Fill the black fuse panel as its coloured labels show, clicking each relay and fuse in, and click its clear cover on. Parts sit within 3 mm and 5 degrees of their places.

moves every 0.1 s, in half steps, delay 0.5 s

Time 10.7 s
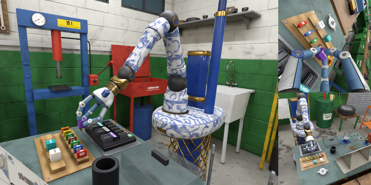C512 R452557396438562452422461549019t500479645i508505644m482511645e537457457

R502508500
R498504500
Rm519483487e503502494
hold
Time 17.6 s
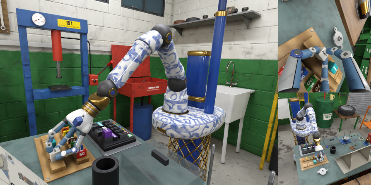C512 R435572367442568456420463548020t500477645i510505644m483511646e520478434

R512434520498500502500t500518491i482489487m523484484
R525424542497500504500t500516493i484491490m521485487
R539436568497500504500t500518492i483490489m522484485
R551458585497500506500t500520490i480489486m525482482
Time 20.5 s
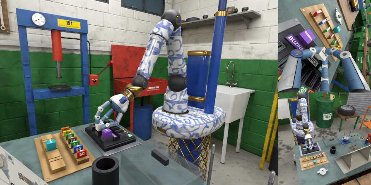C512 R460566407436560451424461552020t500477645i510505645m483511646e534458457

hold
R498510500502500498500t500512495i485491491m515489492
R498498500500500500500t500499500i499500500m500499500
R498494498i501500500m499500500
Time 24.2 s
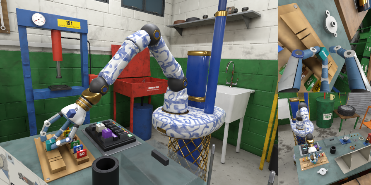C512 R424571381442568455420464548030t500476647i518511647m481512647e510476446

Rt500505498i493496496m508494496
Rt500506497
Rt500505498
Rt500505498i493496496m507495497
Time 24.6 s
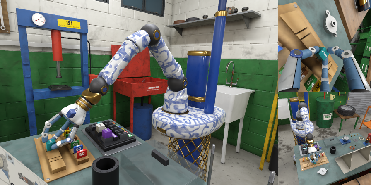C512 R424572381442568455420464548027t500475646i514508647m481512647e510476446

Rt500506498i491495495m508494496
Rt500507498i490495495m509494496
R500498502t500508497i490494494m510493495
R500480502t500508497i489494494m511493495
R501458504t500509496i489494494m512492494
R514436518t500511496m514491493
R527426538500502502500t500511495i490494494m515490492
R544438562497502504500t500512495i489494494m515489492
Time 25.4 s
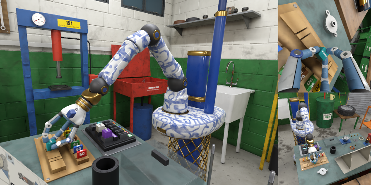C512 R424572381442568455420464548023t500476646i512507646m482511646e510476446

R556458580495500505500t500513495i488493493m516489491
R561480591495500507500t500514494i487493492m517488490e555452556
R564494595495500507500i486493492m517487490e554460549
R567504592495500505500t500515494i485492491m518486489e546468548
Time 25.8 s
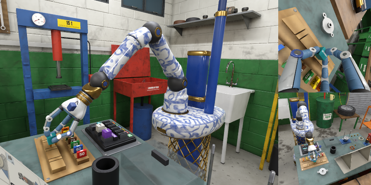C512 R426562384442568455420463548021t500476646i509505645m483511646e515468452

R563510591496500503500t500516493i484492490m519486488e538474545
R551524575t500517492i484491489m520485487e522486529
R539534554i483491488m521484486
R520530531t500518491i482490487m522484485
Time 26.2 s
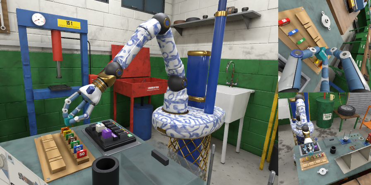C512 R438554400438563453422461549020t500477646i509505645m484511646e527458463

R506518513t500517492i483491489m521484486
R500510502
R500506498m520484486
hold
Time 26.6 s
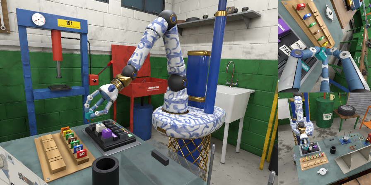C512 R450558417437560451423460550020t500477646i509505645m484511646e532455470

R500500500
hold
hold
R500504502496502503500
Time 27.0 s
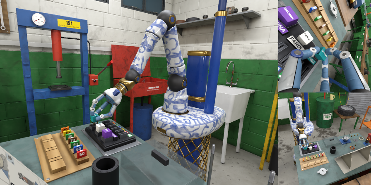C512 R452562420437561451423460550019t500477646i509505645m484511646e530455469

R497508504493502505500
R497512504i484491489m520483486
R500514502498500502500
R502516500
R500516500
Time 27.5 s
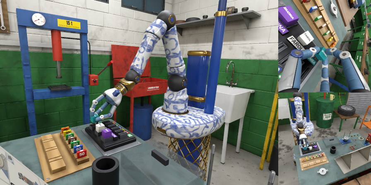C512 R452562420436559451424460551019t500477646i509505645m484511646e530455468

R500518500
R500522502t500520490i481490487m522480483
R498526502t500522489i478488484m524479481
R500528502t500524488i472485477m528481479
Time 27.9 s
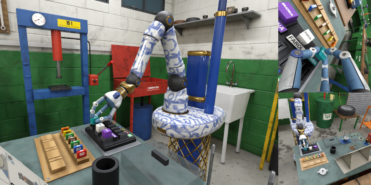C512 R451565420435557450425460552019t500477646i509505645m484511646e527457466

R500528502
Rt500523488
hold
hold
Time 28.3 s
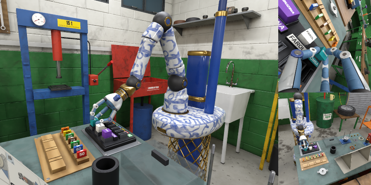C512 R451567420435556449425460553019t500478645i510505645m485512645e524458464

R498508502502500498500t500512495i485491490m515489491
R500498500502500500500t500500501i499500500m501500500
R500496500t500499500i501501500m499500500
R500490500t500499500i502501500m499501500
R499476496500500498500t500499499i502501500
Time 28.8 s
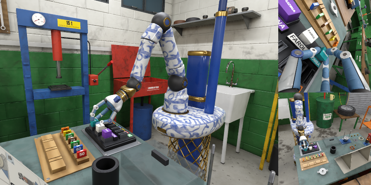C512 R452568420434556449425460553019t500479645i510506645m486513645e523459463

R497462492503504492500t500498499i503502500m499501499
R493462477508510483500m498501499
R491470460512514473500t500498500i504502500
R490480452514516470500t500499501i509505501m496500501
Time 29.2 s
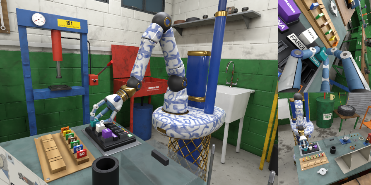C512 R452567420434556449425460553023t500476646i510507645m483514646e525458464

R490486456514516468500i510505501m496499501
R491492459514516468500t500500501i508504501m496499501
R491496462514516468500
R491496462516516468500m498499501
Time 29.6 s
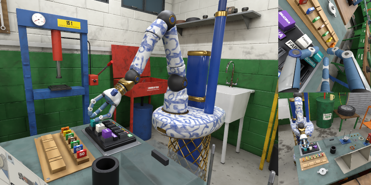C512 R450560415438565456424466556028t500474645i513508645m482515645e532455468

R491498464516516468500t500501501i499499501m500499501
R491498464514516468500t500504501i497498501m503498501
R491500462514516470500t500504500i496498500m504498500
R491502462514516470500t500506500i495497500m505497500
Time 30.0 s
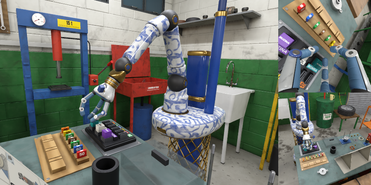C512 R449559407452582470425478562037t500473646i523513646m477514646e532457461

R489502460514516468500i496498500m505497500
R486504456514516468500t500507497i492495496m508495496
R486510454514516470500t500501500i498499500m502499500
R488524452511514475500
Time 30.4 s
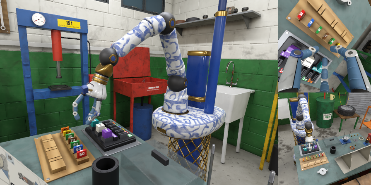C512 R447559400470594484428489569032t500476647i521512647m479512647e525463452

R489532458508510483500m498501502
R493528475
R497516490500500498500
R500506500
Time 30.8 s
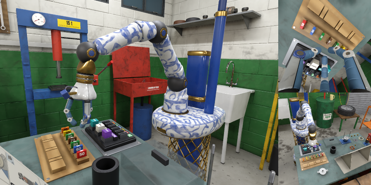C512 R445560391492600497436497576018t500483645i514508645m485508645e513477440

R500504500498500500500
R500502500
hold
hold
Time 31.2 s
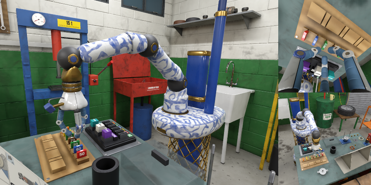C512 R444565385500600501439499579023t500480647i516509647m483510647e507489434

R498508502
R496518501
R496526501
R498528502500502500500t500503500i497498500m503498500
R500524502t500506500i495497500m505497500
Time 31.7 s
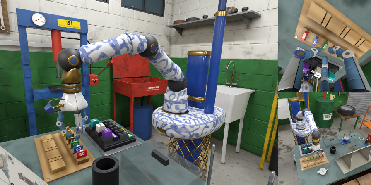C512 R444566385500600500439500579023t500480647i516510647m483510647e507489435

R500516500
R500508500t500506500i495497500m505497500
R500504500t500501499i499499499m501499499
Rt500505497i494496496m506496496
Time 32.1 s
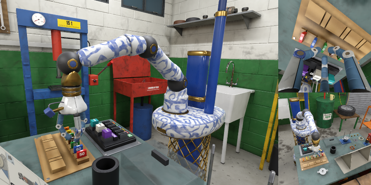C512 R443570386500600500439500579022t500480647i516509647m483510647e506490434

Rt500510495i489493493m511493493
Rt500513493i486491491m514491491
Ri490491493m510491493
Rt500513494i493491495m507492495
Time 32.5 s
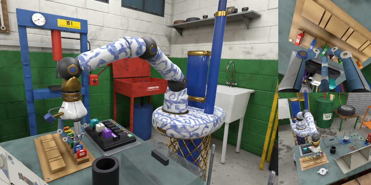C512 R443573386500600500439500580012t500485648i512507647m488507647e506491434

Rt500512494m506491495
hold
hold
R500480500
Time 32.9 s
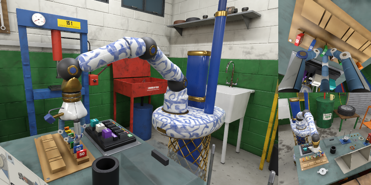C512 R443573385500600500439500580005t500486646i507506644m493506644e505491434

R504458503i494490495m505491496
R519438511
R538430517498500500500
R565438529496500497500i495490495m505490495
R586458540497498496500
R595478545495498495500e561420556
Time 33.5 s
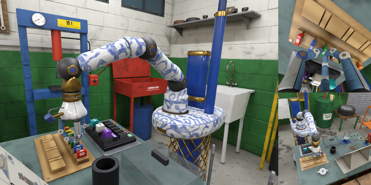C512 R443571385500600500439500580005t500486646i507506644m493506644e506489434

R599492545495500495500t500514493i496490495m504491496e559430558
R599504545e557442556
R595512543498500498500e552454549
R578526537t500513494i490493493m510493493
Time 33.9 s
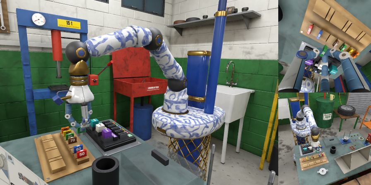C512 R453558390500600498439502579005t500485646i507505645m493505644e517474441

R557534528
R530530514
R510518503500500498500
R500510500
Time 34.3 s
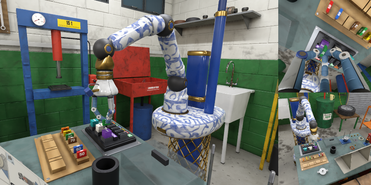C512 R474557399502600494439506579005t500485646i507505644m493505644e529461453

hold
hold
R500500500
hold
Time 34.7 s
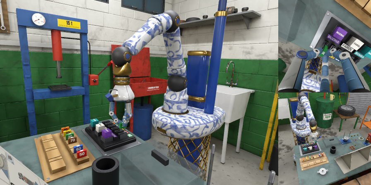C512 R484563403502600494439506579005t500486646i506506644m494506644e532459455

hold
R498502500498500498500
R498506500
R498508500498500498500
R500510500
R500510500i492491494m508492494
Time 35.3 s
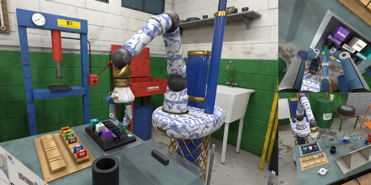C512 R484564403503600494439507579005t500486646i506506644m494506644e532459455

R500508500
R500504500
Ri491493494m509493494
hold
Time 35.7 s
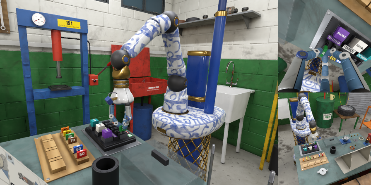C512 R484565403504600493439508579005t500486646i506506644m494506644e530460455

hold
R502506500505500505500t500519490i483488487m517488487
R502510498509500507500t500527483i474483477m526483477
R500516498t500527482i474482476m526482476
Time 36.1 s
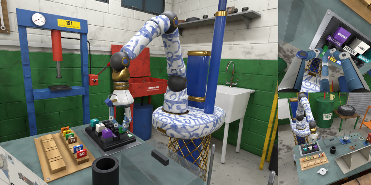C512 R484567403505600493439509579005t500486647i506506644m494506644e530460454

R498520500t500527482i474482476m526482476
R500522502
R500522500t500526483
R500516502
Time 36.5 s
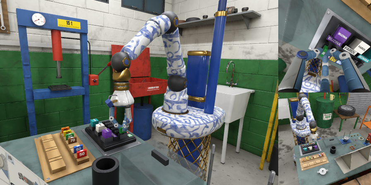C512 R484568403502600496439505579004t500487646i505506644m494506644e531460453

R500516502
hold
hold
R500506500t500514493i486490490m514490490
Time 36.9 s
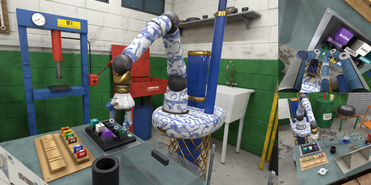C512 R484570403501600496439504579003t500488645i505507644m495507643e530461452

R500498500500500500500t500501500i499500500m501500500
R500494500t500499500i501500500m499500500
R500492500t500499500i501500500m499500500
R498480500t500499499i501500499m499500499
R495464495t500502499i498499499m502499499
R481456477t500498499i502501499m498501499
R461458457502500500500t500497500i506502501m495501501
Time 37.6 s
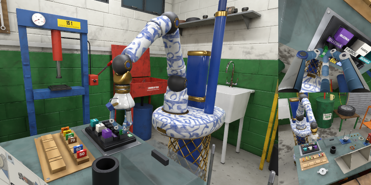C512 R484569403501600496438504579006t500486646i506508644m494508644e531461452

R446472438t500496501i507502502m493502502
R436486431504500501500i507501502m494501502
R433494427t500498501m495501502
R433502425502500502500i503500501
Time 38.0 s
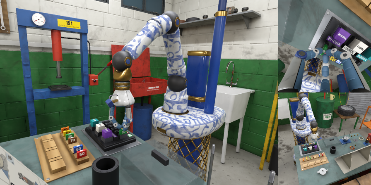C512 R483564402501600496439504579008t500486646i507508644m493508644e531460453

R435510425502500502500
R439516427502500502500
R451528443
R467536461i501500500
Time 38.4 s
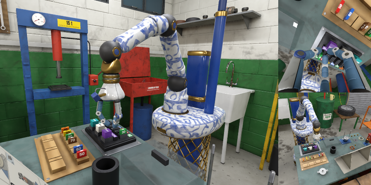C512 R471558389501600499439502579018t500482646i514509646m486509646e523470442

R483530480
R493518493
R498508500
R500506500
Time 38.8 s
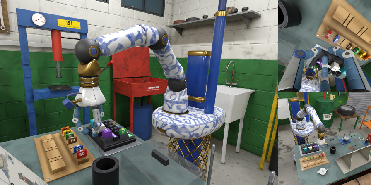C512 R458560374501600501439500579021t500481647i516509646m484510647e513488430

hold
hold
hold
R497514504500500502500
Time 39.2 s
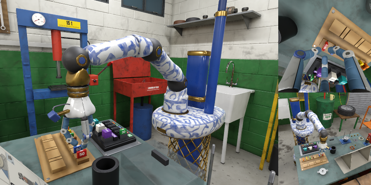C512 R454566371501600500439500579022t500481647i517509646m484510647e510493428

R495528507t500503500i498499500m502498500
R495532505t500505500i496498500m504497500
R498526502t500505500
R500516500t500505500i496498500m505497500
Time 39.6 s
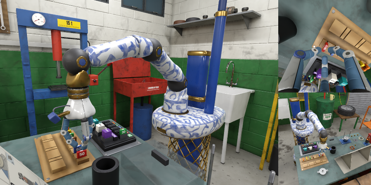C512 R454566371500600500439500579022t500481647i517509646m484510647e510493428

Rt500500499i496497500m501500500
R500502502i496497500m499500500
Rt500500499i495497499
R500500500t500503499i498498498m503497498
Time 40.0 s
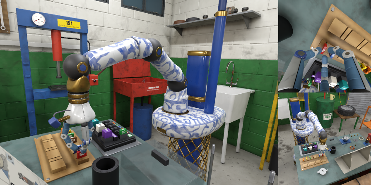C512 R454572371500600500439500579016t500484647i515508647m486508647e510494428

Rt500508497i493495495m510494495
Rt500513495i489492493m515491492
Rt500513494i488491492
R500496500i491491493m508492494
